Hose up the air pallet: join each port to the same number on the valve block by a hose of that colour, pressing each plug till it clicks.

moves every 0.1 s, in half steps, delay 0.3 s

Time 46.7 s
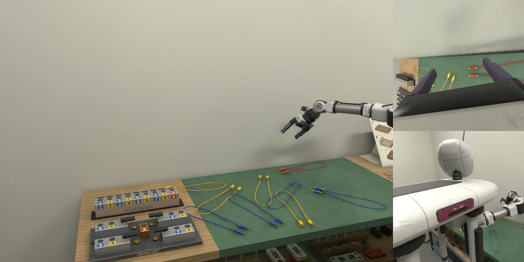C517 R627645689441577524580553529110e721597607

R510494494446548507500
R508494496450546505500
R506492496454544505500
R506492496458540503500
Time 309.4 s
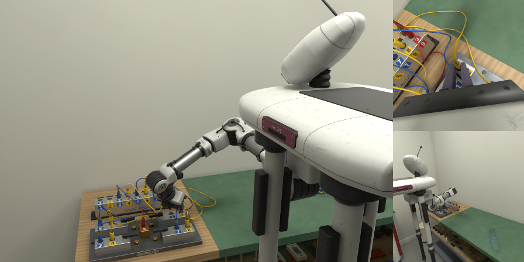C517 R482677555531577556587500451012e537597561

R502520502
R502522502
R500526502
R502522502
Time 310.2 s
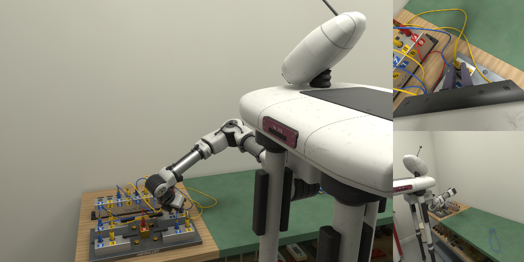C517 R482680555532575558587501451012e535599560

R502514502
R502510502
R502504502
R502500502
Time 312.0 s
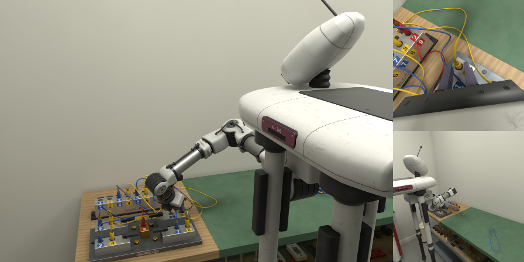C517 R481678554532577556587500451025e536598561

R490444490482514512500e522452497
R494456516480516515500e540472511
R497472542476518517500e555492521
R502484558476520519500
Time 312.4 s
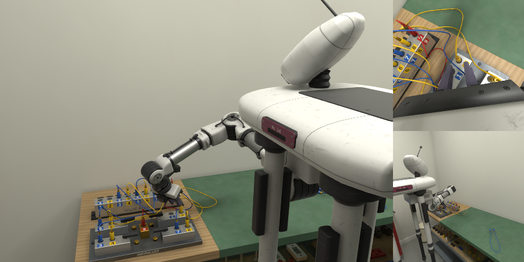C517 R478666549531583547583500445025e538589559

R504490564476522519500
R504494566477520521500
R502498566479520523500
R504500566481520523500
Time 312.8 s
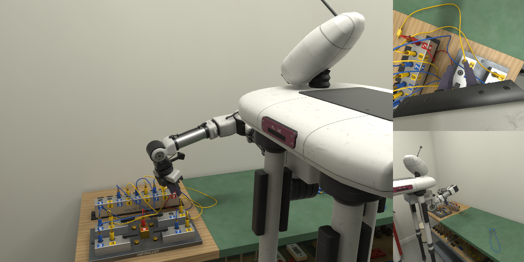C517 R478662558525592530576500435025e547588562

R504502566481520523500e550524515
R504504566481520525500e548536515
R506506564483520524500e550544513
R506508564485520524500
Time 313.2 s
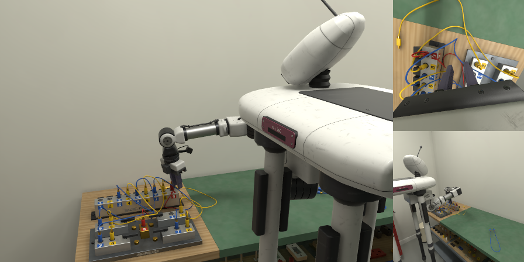C517 R478661573513599511564500424025e560594567

R504510564485520526500
R504512564485520526500
R504512564487522528500
R504514564489522528500
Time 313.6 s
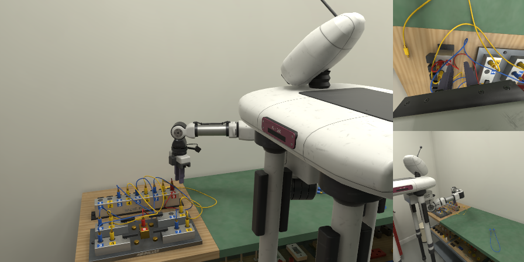C517 R479662587495600497552500415025e570602570

R504516564489520528500e532542499
R504518562491520528500e526540499
R504520562491520528500e528544495
R504522560493520530500e526548495
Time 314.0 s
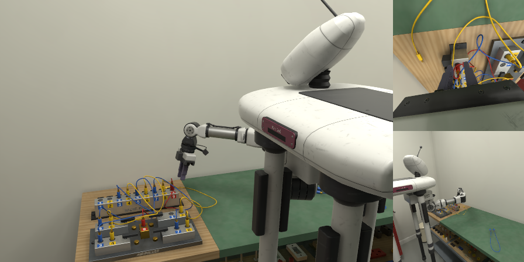C517 R480665601473596489537500407025e578612571

R504522560493520530500
R502522560495520530500
R500524560497522530500
R498528558497522530500
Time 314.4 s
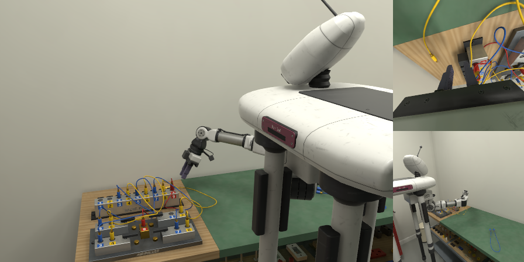C517 R480669614451586488523500403025e583621570

R492534558499520530500
R483538552499516524500
R475540537500510516500e470528495
R472534519502506508500
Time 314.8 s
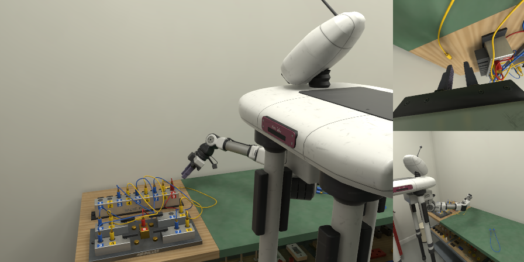C517 R480675627431572495507500400025e585633568

R478524507
R488512502
R494504500500500500500
hold
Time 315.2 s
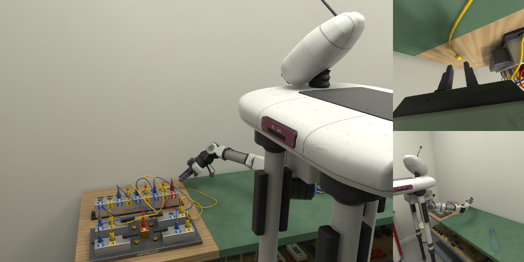C517 R474683634424565500500500400025e579641566

hold
hold
R488502500
R472506499
R456512499
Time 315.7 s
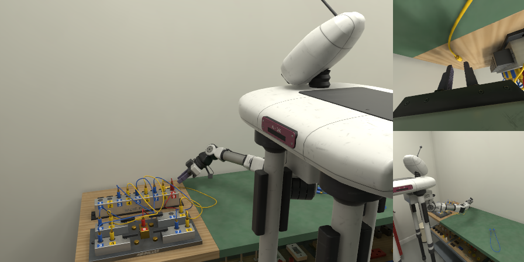C517 R474684634424565500500500400025e578641566

R448518497
R454524497500498502500
R468530499
R482526500
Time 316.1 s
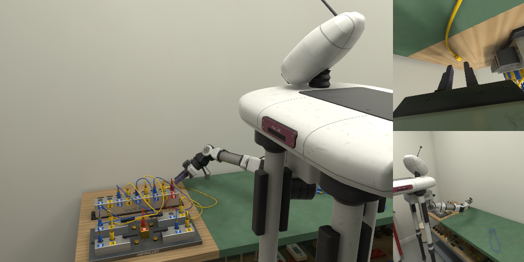C517 R468685634424565500500500400025e572641566

R492520500
R496512500
R498508500
hold
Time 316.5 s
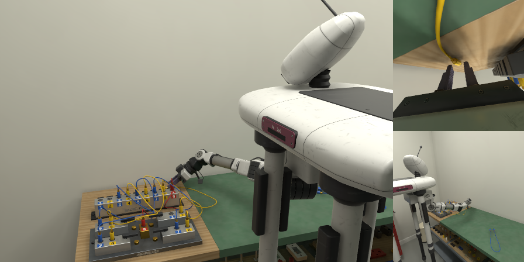C517 R460691634423564499501500400025e562643565

hold
R500500500500500500474
hold
hold
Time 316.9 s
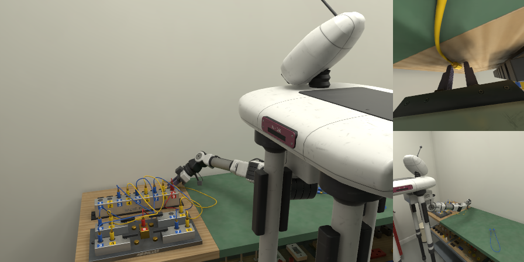C517 R460693634423564499501500400025e561643565

hold
hold
hold
hold
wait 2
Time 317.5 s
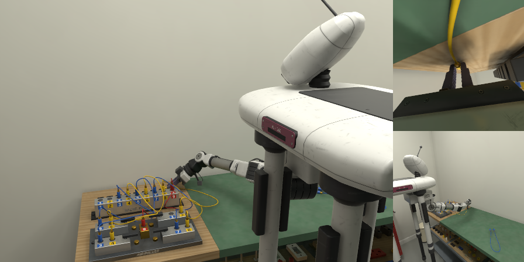C517 R460693634423564499501500400012e561643565

R500482498
R500464496
R500440492500496496500e514464516
R500422486500490490500
R509408480502482484500
R523406477501476480500
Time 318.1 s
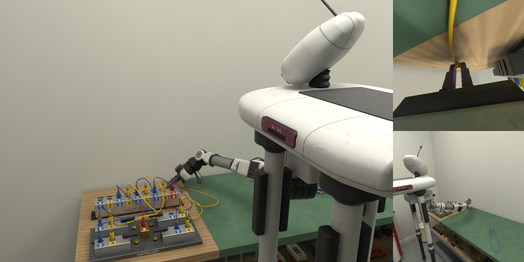C517 R460689633423564499501500400012e563642565

R545414481501472476500
R566428486503472476500
R584452494505472476500e522444507
R594476497505470476500
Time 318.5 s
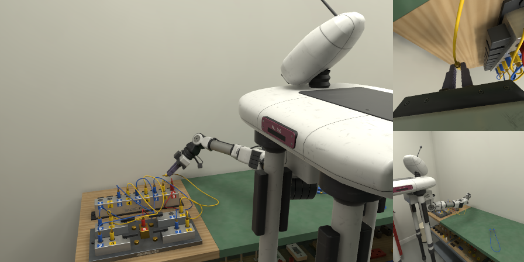C517 R462670630431572491513501401012e565629569

R596490499507470476500
R592498494509472478500
R581502474509472478500
R567502450509472478500e564482498
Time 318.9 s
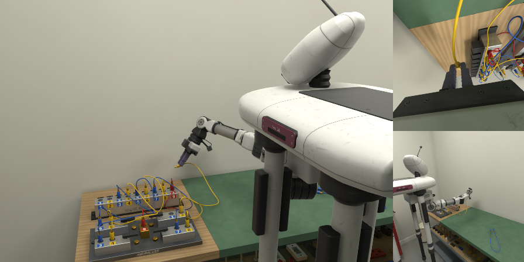C517 R479659628448583482534500406012e569618570

R548500427511472478500
R534500411513472480500
R517500401514470482500
R503502398514470482500e528480495
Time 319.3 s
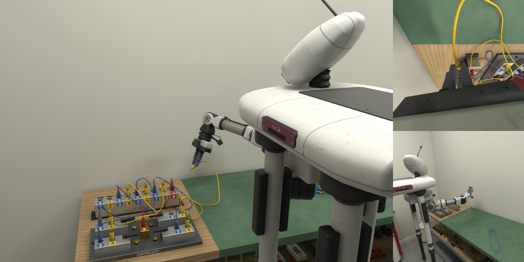C517 R498659620469593480555500416012e584613570

R481502400516472482500e502468498
R459500407518472484500
R438500420518472484500
R424500434518472486500
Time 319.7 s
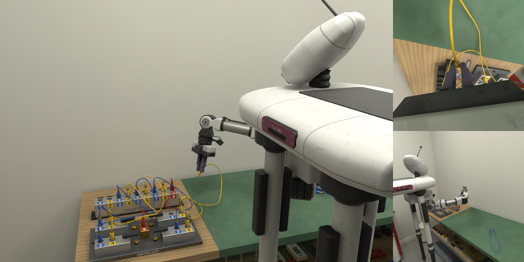C517 R501659599486598487572501430012e590608569

R413500448520472487500e404472501
R405500461520472487500e394476495
R401498469522472489500e388476487
R399500473522472491500
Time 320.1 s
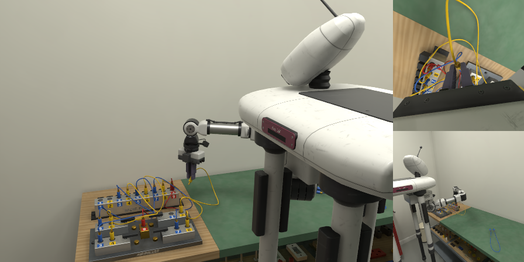C517 R490659584498600498583500445012e580605570

R401498475524472493500
R401498473524472493500
R401500473524472495500e401486461
R401498475524472495500
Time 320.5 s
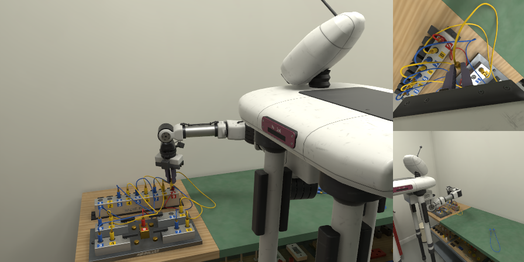C517 R469659577506599514593500464012e556600568

R401498475526472497500
R399500475526472499500
R399500481526470501500e421500446
R400500489524470501500
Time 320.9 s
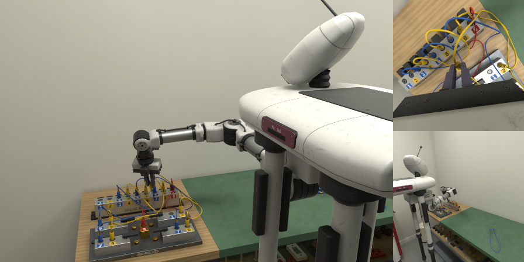C517 R447659571506595532599499484012e534598559

R400500503524472503500
R404504517524472503500
R417504538522474503500
R433510552520478505500e467522467
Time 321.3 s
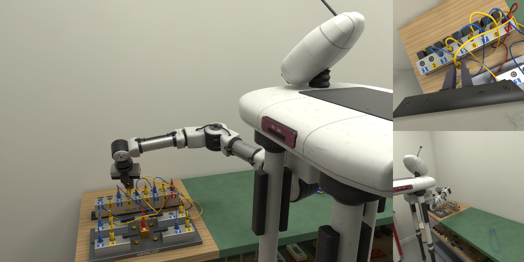C517 R425659567497587549600500506012e516599547

R453520549514486506500
R469530535506492504500
R485530520
R496522508
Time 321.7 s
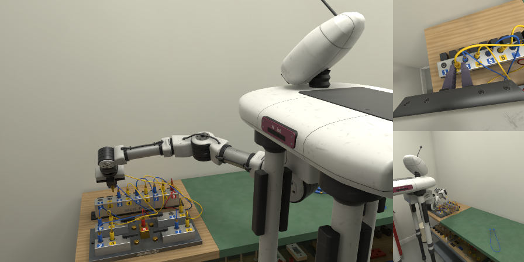C517 R407660573485578561597500524012e505604537

R502512504
R502504502
hold
hold
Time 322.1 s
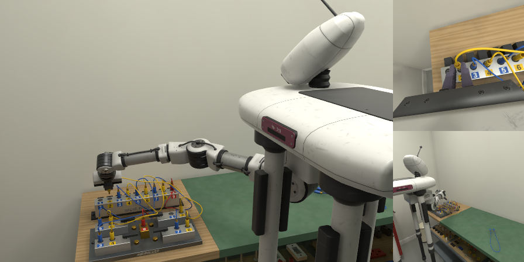C517 R402666578482576562596500527012e502609533

R500502500
R500506500500500498500
R498508500
R498510500
R498510500
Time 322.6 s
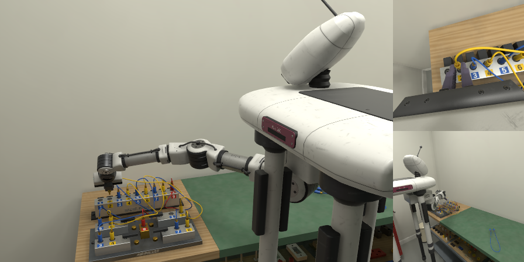C517 R403667578482576562596500527012e502610534

R498510498500500498500
R498508498
R500508498
R500508500
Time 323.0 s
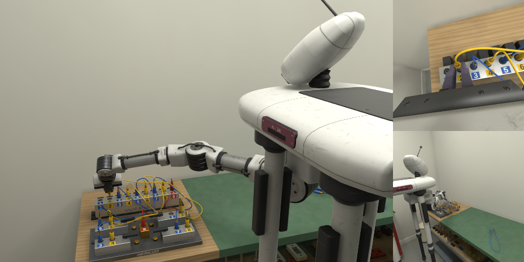C517 R402669578483576562596499527012e501612532

R500510502
R500512500
R500512500
R500510500
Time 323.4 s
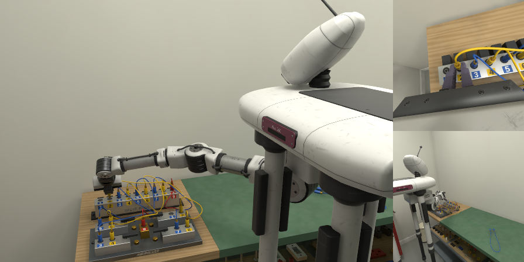C517 R402671578483576562596499527012e501612531

R500512500
R500516500
R500518500
R500520500
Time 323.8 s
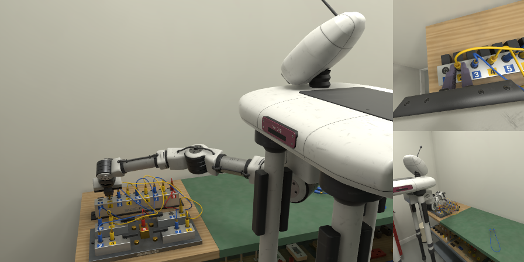C517 R402672578483576563596499527012e501614531

R500520500
R500524500
R500528502
R500530502
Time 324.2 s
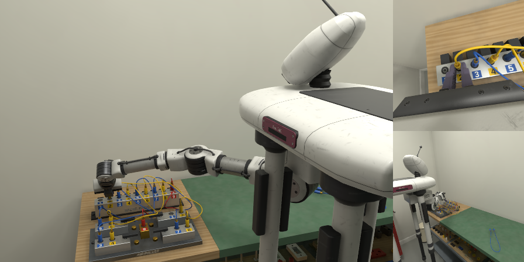C517 R402674578483576563596499527012e500615531

R500534500
R500528500
hold
R500526500
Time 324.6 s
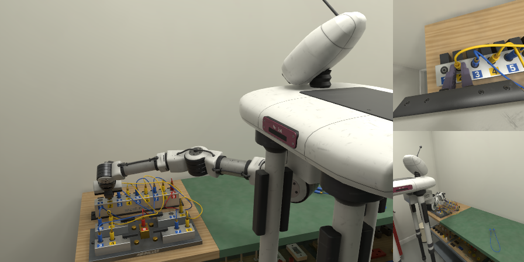C517 R402675578483575564596499527012e500616531

R500522500
R500516500
R500512500
R500506500
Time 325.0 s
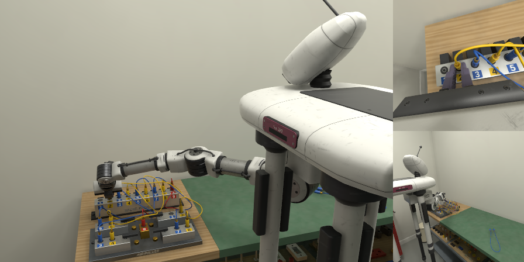C517 R402675578483575564596499527012e500616531

R500502500
R500498500
hold
hold
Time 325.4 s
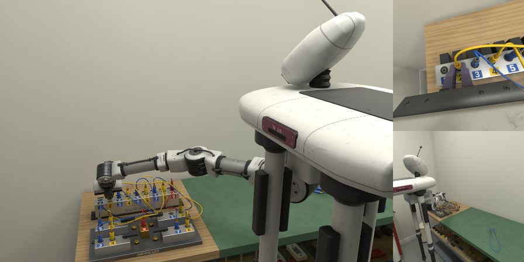C517 R402675578483576563596499527012e500616531

R500498500500500500513
hold
hold
hold
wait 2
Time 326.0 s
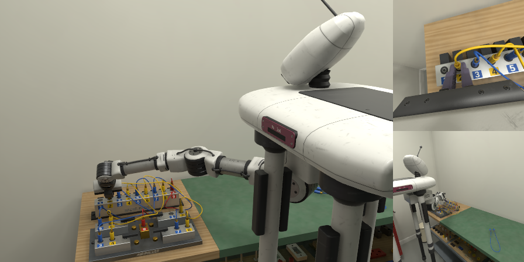C517 R402675578483576562596499527012e500615531

R502494494e502488504
R506482486e508478512
R509468476498502502500e510470518
R511460468496504500500e508466512
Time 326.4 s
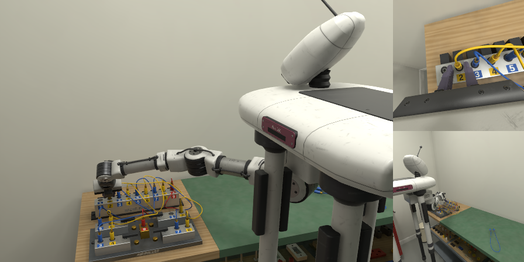C517 R402674577483576562596499527025e501614531

R515460470496506498500
R521468477494508498500
R542480491490514498500
R566488500488520498500
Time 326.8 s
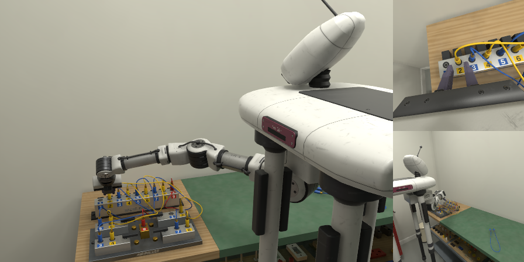C517 R405666571485577562597499525025e503607534

R588494510484524498500e554474557
R602498513480528499500
R610500517480530499500
R612504517480530499500e580488560
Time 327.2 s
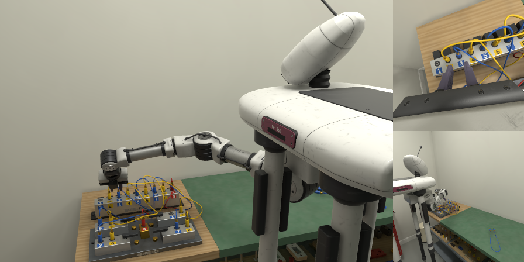C517 R415663570492582557599500514025e508604540

R612504517478530501500e584488556
R610502515478532503500e587492552
R610502517480532503500e589494546
R608502517480530503500
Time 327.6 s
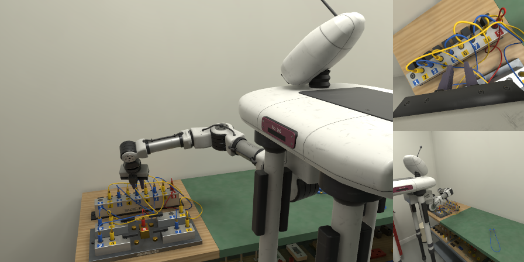C517 R439663574503589545600500492025e524600554

R608502517480530505500
R608502517480530507500e607506531
R608502517480530507500e607502523
R608500515482528506500e612508517
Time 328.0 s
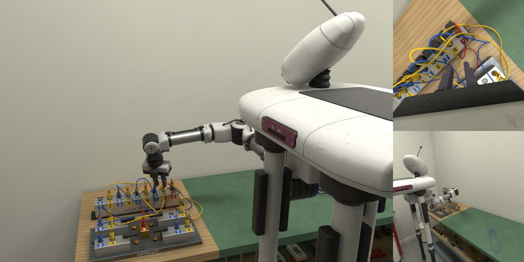C517 R466663578510595528594500467025e550599566

R608502515482528508500e614514511
R606502515482530510500e616510501
R606502517484530510500
R606500517484528510500
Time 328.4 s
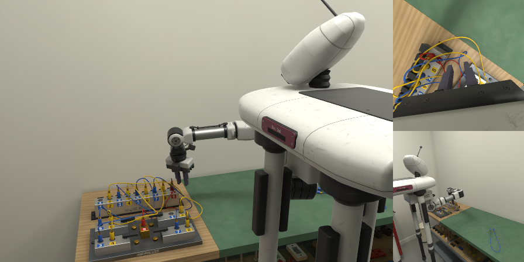C517 R486663580509598516587500450025e568600569

R604500515484528512500
R604502515486528512500e611516469
R604504515488528512500e607516461
R604504515488528512500e605520453
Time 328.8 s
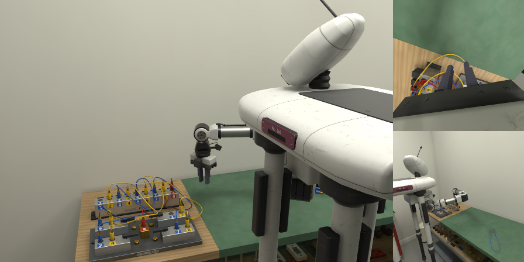C517 R509663584502600502574500432025e594603568

R604506515488528514500e601526445
R604506515488528514500
R604508513490528514500
R602508513490526516500e584530428
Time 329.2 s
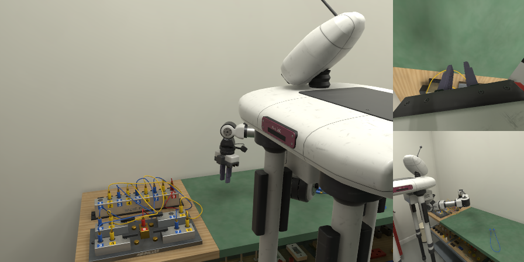C517 R532663587491599494558500418025e618608560

R602510515492526516500
R602512515494528516500
R602512515494528516500
R604510515494528516500e552528423
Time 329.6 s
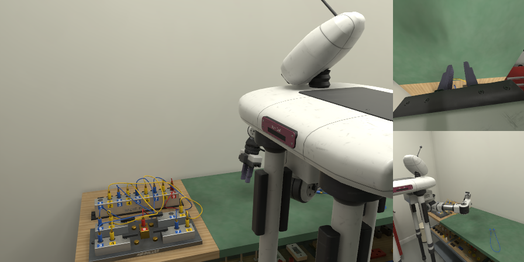C517 R555665590477597490540500408025e638615545

R604512513494528516500e542526429
R604510513496526518500e536530429
R602510515498528518500e528532433
R602512513498528518500e522530437
